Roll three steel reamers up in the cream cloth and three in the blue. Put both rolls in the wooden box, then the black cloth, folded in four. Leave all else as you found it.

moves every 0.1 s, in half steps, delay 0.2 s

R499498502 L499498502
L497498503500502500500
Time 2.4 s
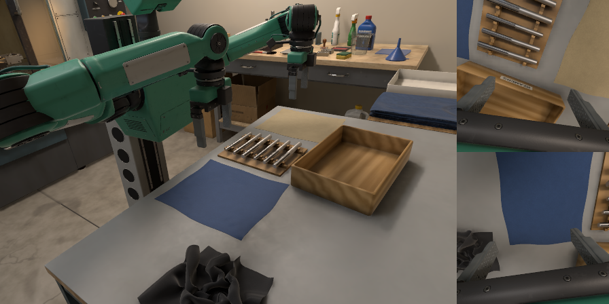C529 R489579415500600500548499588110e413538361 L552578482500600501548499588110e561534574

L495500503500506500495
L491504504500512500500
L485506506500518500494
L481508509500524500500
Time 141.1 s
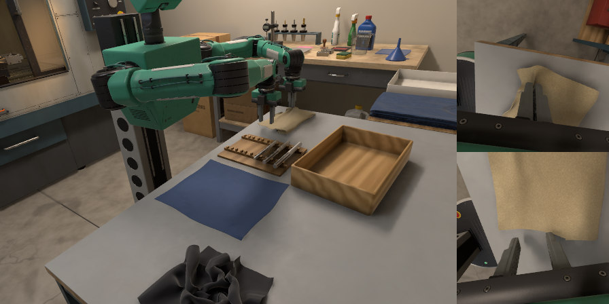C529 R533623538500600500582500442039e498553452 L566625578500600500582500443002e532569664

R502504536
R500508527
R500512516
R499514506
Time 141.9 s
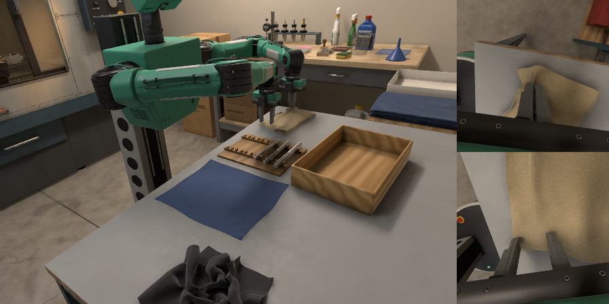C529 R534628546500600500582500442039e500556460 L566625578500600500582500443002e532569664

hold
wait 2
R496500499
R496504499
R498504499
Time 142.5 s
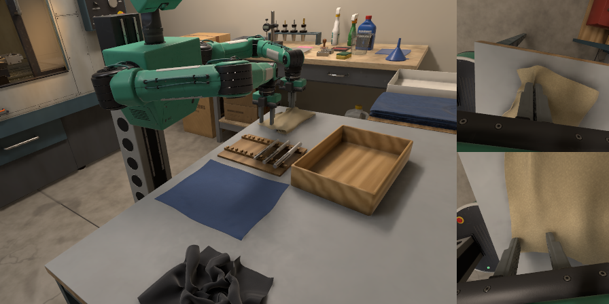C529 R533629546500600500582500442039e500557460 L566625578500600500582500443002e532569664

R498504500
R498504500
R498504499500500500490
R498504499500500500490
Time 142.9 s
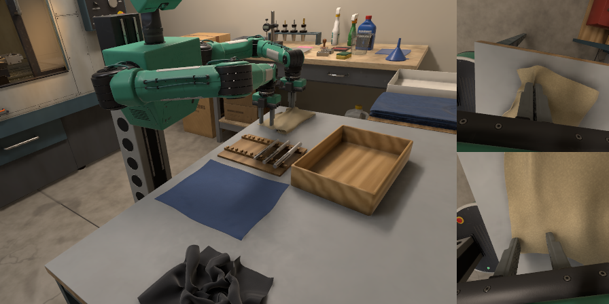C529 R533629546500600500582500442039e500557460 L565625578500600500582500443002e532569664

hold
R498504499500500498503
R498504499500500498497
hold
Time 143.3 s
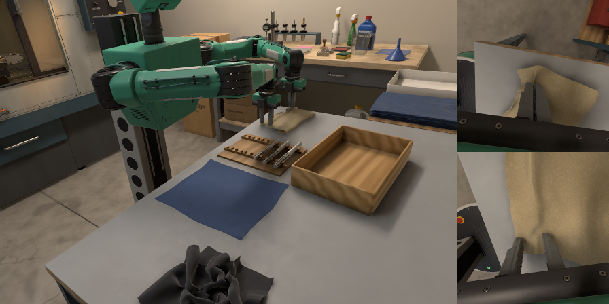C529 R533629546500600500582500442032e500557460 L566626578500600500582500443002e532569664

hold
hold
R500504498498500500492
hold
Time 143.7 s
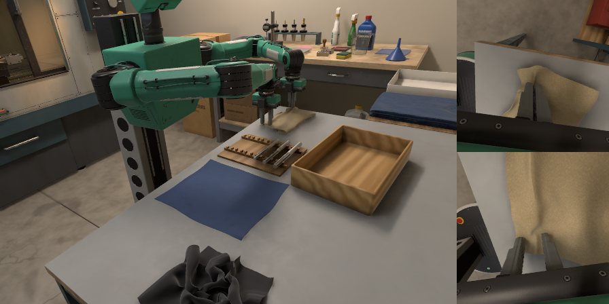C529 R533629546500600500582500442027e500557460 L566625578500600500582500443002e532569664

R498502499500500500496
hold
R498504499500500498494
hold
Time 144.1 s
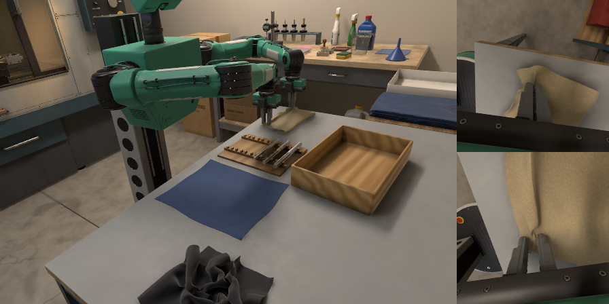C529 R533629546499600500582501442015e500557460 L566626578500600500582500443002e532569664

R498504499498500500495
R498502499498500500495
R498504499500500500500
hold
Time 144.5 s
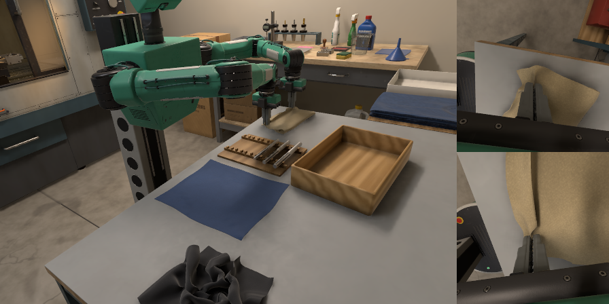C529 R533629546500600500582500442003e500557460 L565625578500600500582500443002e532569664

hold
hold
hold
hold
R498502499
hold
R498504499
hold
hold
hold
hold
hold
hold
hold
hold
hold
hold
R498502499
hold
R498504499
hold
hold
hold
hold
hold
hold
hold
hold
hold
hold
hold
hold
R498502499
hold
R498504499
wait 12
R498502499
hold
R498504499
hold
hold
R499500496 L498496499
R500496490 L497492497
R500486484 L497488495
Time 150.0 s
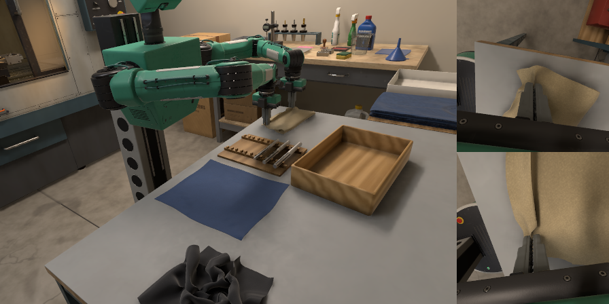C529 R534629546500600500582500442003e500557460 L565625578500600500582500443002e532569664

R501476477 L496482493
R501470471 L496478493
R502468467 L498476492
R506466466 L502474489
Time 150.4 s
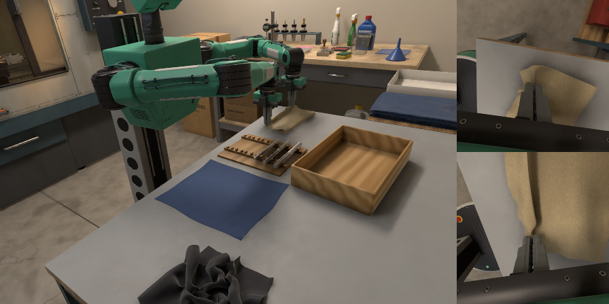C529 R535624541500600500582500442003e499555456 L565622576500600500582500443002e533569664

R510466463 L507470486
R514466462 L512466483
R517468459 L518464479
R519470460 L522464480
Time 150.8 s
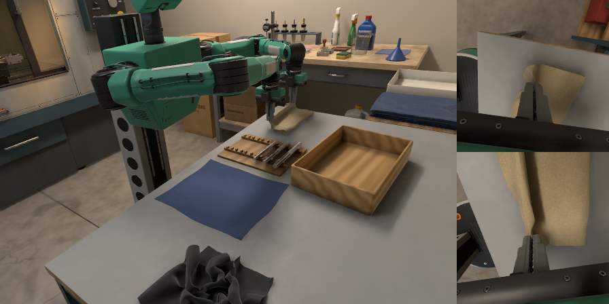C529 R538617534500600501582500442003e497551450 L567616572500600500582500442002e536568661

R521470460 L526464479
R524474461 L532468478
R528476461 L537472475
R530480460 L541476474
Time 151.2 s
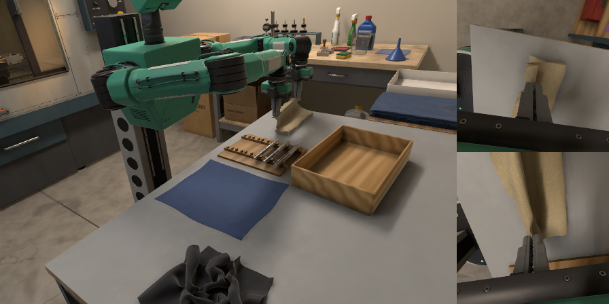C529 R543612528500600501582500442003e495549446 L572610567499600499582500442002e541567655

R534484461 L545480475
R534488461 L547484474e528492461
R532494464 L547490474
R534500461 L549498474
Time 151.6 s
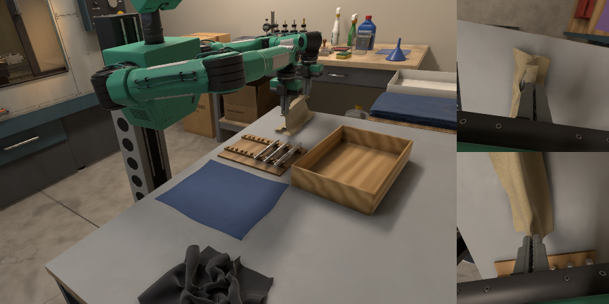C529 R551609521500600501582500442003e494548445 L580606561499600499582500442002e547566646

R534506463496500501500 L549508474
R532512464 L549514474
R532516464 L551516473
R531520466 L548522476
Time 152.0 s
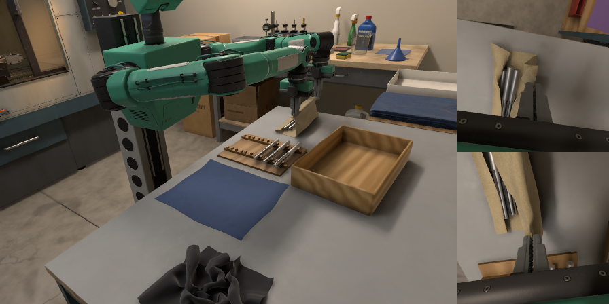C529 R559609514501600501582500442003e495550445 L590607553499600499582500442002e552567637

R527524467 L544526479
R524526470 L541530482
R522526470 L537532483
R520528473 L534532488
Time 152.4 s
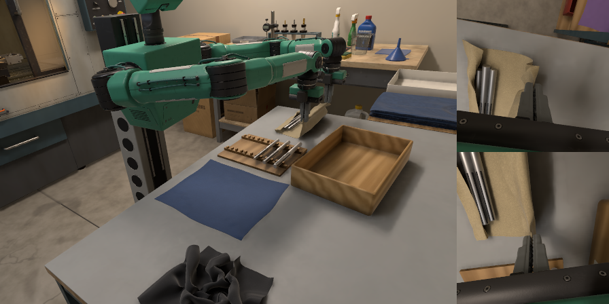C529 R567614509501600501582500442003e496554447 L599613547499600499582501442002e556569629

R519526475 L532530488e510506471
R513524478 L529528491e508506473
R510524481 L525526494e507510476
R508524482 L522526497e506510480
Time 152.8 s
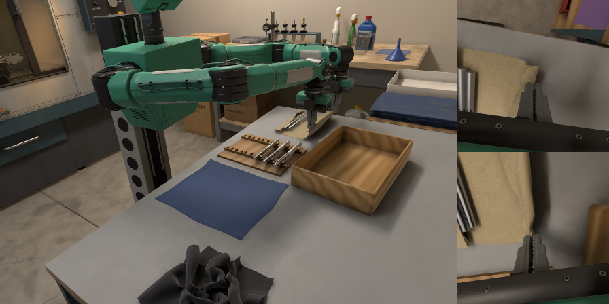C529 R572620506501600501582500442003e497557448 L605620543499600499582500442002e558571623

R506522482 L518524500
R505520485 L516522500
R503514485 L515518501
R499510488 L511512504
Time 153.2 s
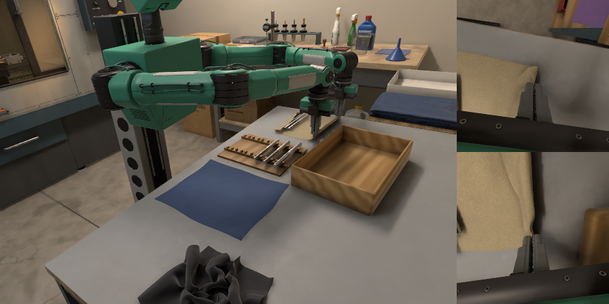C529 R575624504501600501582500442003e497560449 L608625541499600499582500442002e559573620

R497506488 L510506506
R496504491
hold
hold
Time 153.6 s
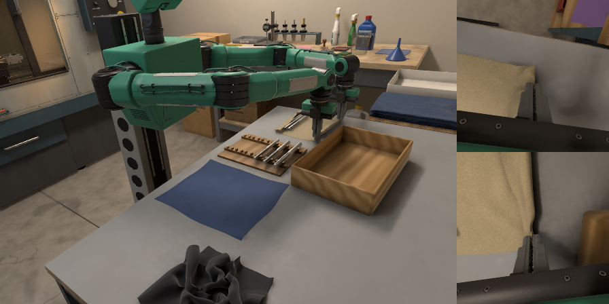C529 R576626503501600501582500442003e498561450 L609627540499600499582500442002e559574619

hold
L504500507
R494500493 L503500505
R497500495 L503500503
R497502497497500503507 L501498504501500498510
L501498504501500498508
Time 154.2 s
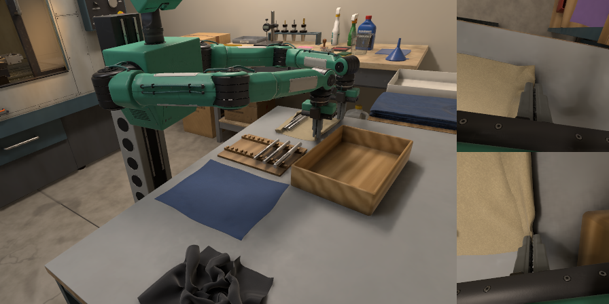C529 R576626503501600501582500442003e498561450 L609628540499600499582500442002e559574619

hold
R498498500500500498497 L498498499
hold
R498496499500500500506
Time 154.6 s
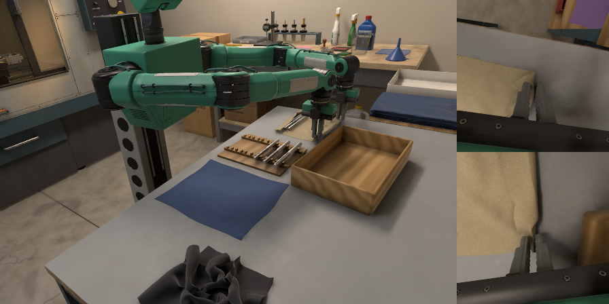C529 R576627503500600500582500442004e498561451 L610628540500600500582500442010e559574619

hold
R496498501
R496498501500500500508 L498498500500500500507
L496496501
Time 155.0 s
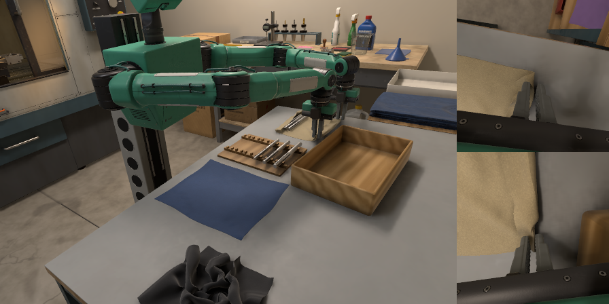C529 R576626503500600500582500442009e498561451 L610628540500600500582500442010e559574619

R496494501 L496494501500500500505
R495488503 L492488502
R493482506 L490480502
R490478509 L488476503
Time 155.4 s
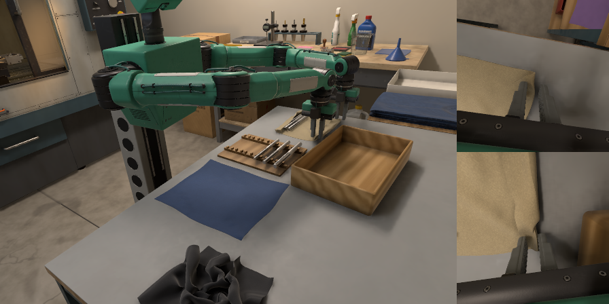C529 R576626503500600500582500442017e498561451 L609627540500600500582500442018e559574619

R490476509 L488476503
R491480506 L489480505
R493486506 L491484504
R497492503
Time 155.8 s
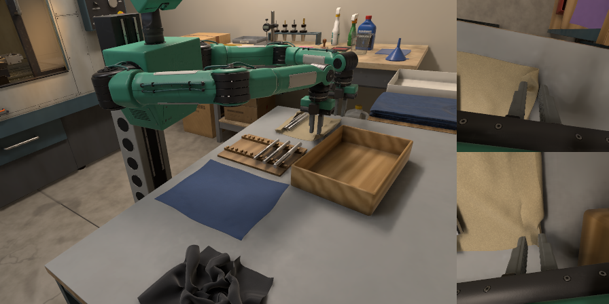C529 R574622505500600500582500442017e498558451 L607623541500600500582500442018e558572621

hold
L498498499
hold
hold
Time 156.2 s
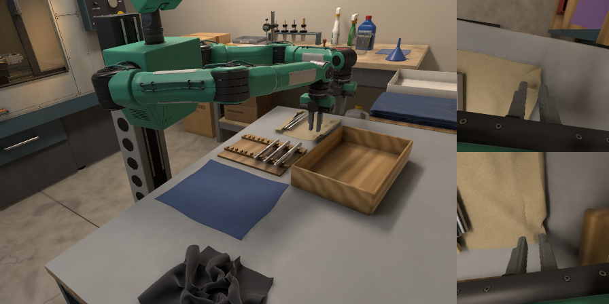C529 R574621505500600500582500442017e498558451 L607622541500600500582500442018e558572621

hold
R495500503 L492500502500500500497
R494504510500500500493 L485504506
R492508516 L476508512500500500495
R491512521500500498494 L470512513500500500493
R491512523 L469512516
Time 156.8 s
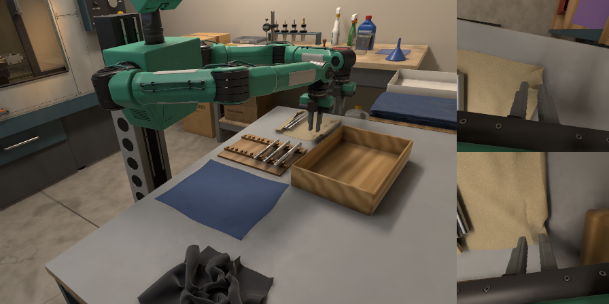C529 R573622507500600500582500442010e498558452 L604623543500600500582500442010e558573624

R491512523 L468512514
R492514518 L472512513
R493514512 L480514509
R495514505 L487514505e497498507
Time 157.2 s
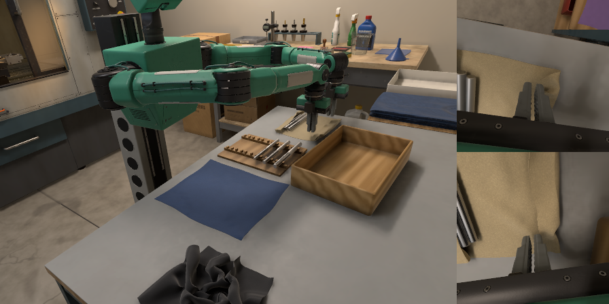C529 R572625512500600499582499442005e499560454 L598626546500600500582500442006e556574629

R496514501500498500504 L493514504500500500504e500502500
R496512501500500500504 L494510501500500500504e500502500
R496508501 L494508501e501508496
L498502500500500500497e501506496
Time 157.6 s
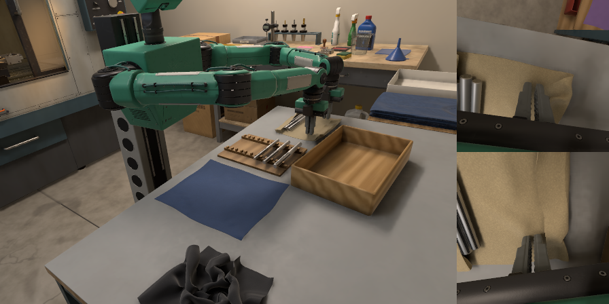C529 R572629513500600499582499442009e499562454 L596630547500600500582500442010e555574631

R498498499500500500497 L498498499
hold
R498498499500500500505
hold
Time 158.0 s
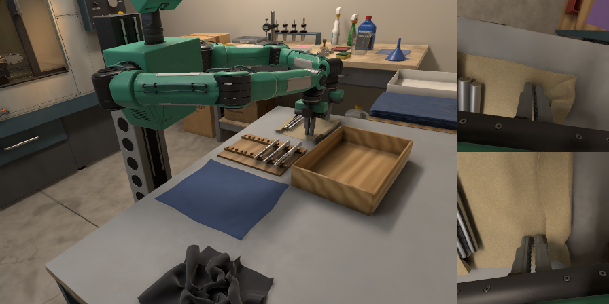C529 R572629513500600499582499442001e499562454 L596630547500600500582500442004e555575631

hold
R500498498 L501498498
R503498495 L505498495
R508498492 L510498491
R512498489 L512498489
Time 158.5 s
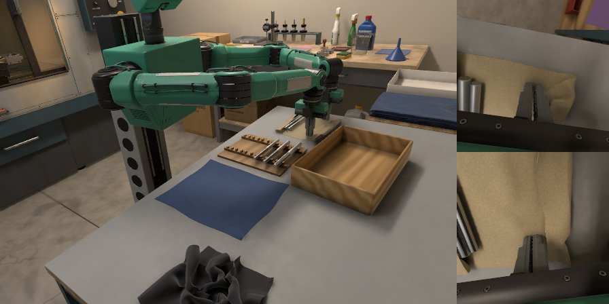C529 R572629513500600499582499442002e499562455 L597630547500600500582500442004e555575630

R513498487 L514498489
R513498487 L513496487
R514496489 L515496486
R514496489 L516496488
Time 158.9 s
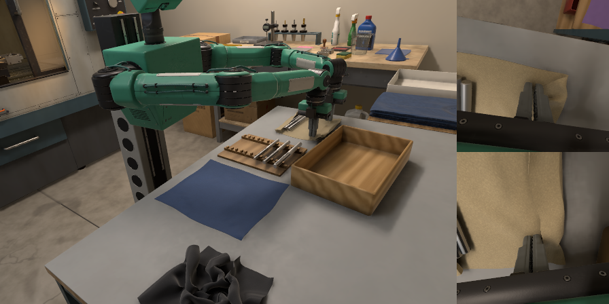C529 R575629511500600499582500442002e500563456 L600631544500600500582500442004e556575626

R514498489 L514498489
R512498489 L512498489
R508498492 L510496491
R506496492 L506496492
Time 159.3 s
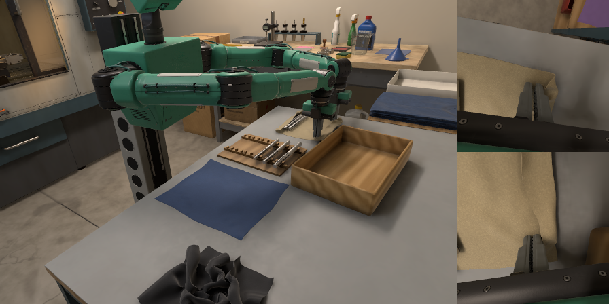C529 R579629508500600499582500442002e500563458 L604631542500600500582500442004e558575623

L503498495
hold
hold
hold
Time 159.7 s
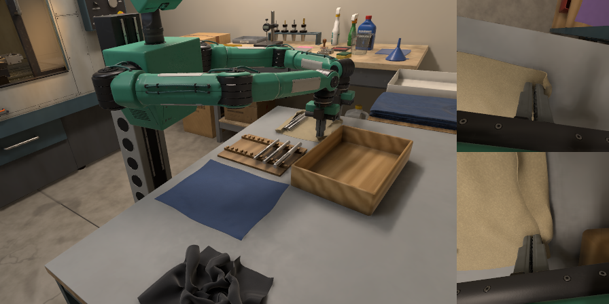C529 R580629507500600499582500442002e500563458 L605631541500600500582500442004e558576621

hold
R501498498 L501496498
R507498496 L507496494
R513498495 L513498493
R515498494 L517498492
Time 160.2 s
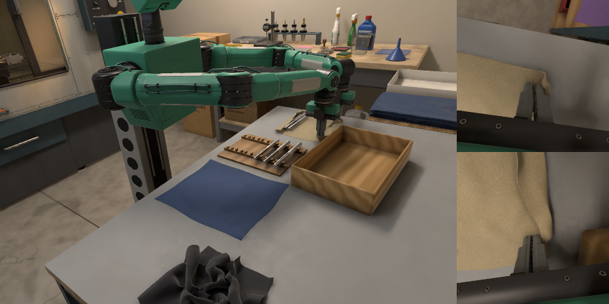C529 R581629507500600499582500442002e500564459 L606630540500600500582500442004e558575620

R518498496 L518496490
R519498493 L520496489
R519498493 L520498489
R517498494 L518498490
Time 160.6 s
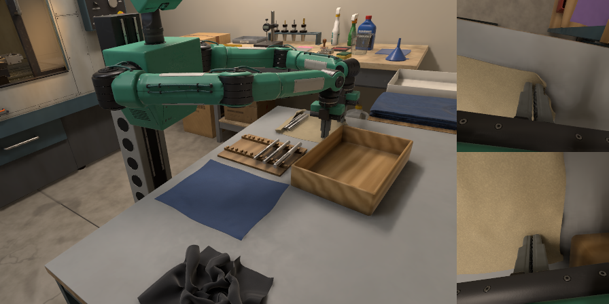C529 R586629506500600499582500442002e502565464 L611630538500600500582500442004e559576616

R517498494 L518498490
R517496494 L519496491500500498497
R513490495 L514490490
R507482496 L511482493500500500506
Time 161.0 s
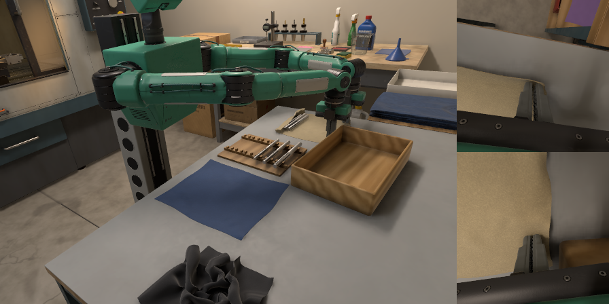C529 R590629505500600500582500442002e503566471 L615630536500600500582500442000e560576612

R500472500 L507472496e505482485
R496468501 L501468496
R494472499 L499470496
R494478499 L500478498
